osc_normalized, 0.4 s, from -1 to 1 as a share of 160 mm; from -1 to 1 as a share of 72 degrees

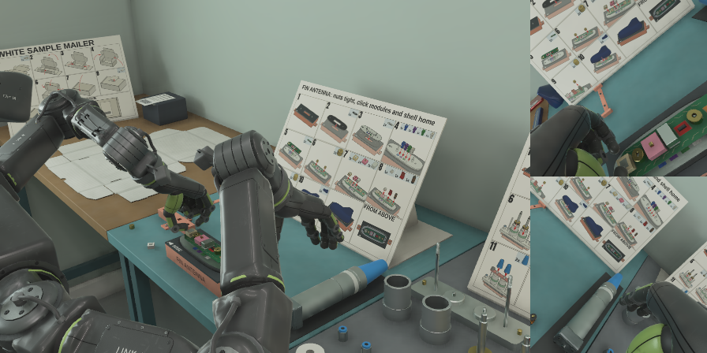R 410 -274 152, 0 1 -100, 98 18 1, 96, tips 15 -12 123, 21 106 124, 4 106 125, -13 107 122, -28 104 102. L 411 61 62, -1 0 -100, -100 1 1, 6, tips 17 -32 107, 18 -62 108, 6 -44 74, -10 -40 66, -21 -39 60. Base. Camera -93 -928 641, 53 75 -40, 80 -59 -6

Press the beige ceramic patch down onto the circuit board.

[0.000, 0.000, 0.000, 0.000, 0.000, 0.000, -1.00, 0.000, 0.000, 0.000, 0.000, 0.000, 0.000, 0.000, 0.000, 0.000, 0.000, 0.000, 0.000, 0.000, 0.000, 0.000, -0.004, -0.001, -0.061, 0.000, 0.000, 0.000, 1.00, 0.001, -0.021, 0.000, 0.000, 0.035, 0.001, 0.000, 0.000, 0.000, 0.000, 0.000, 0.000, 0.000, 0.000, 0.000, 0.000, 0.000, 0.000]
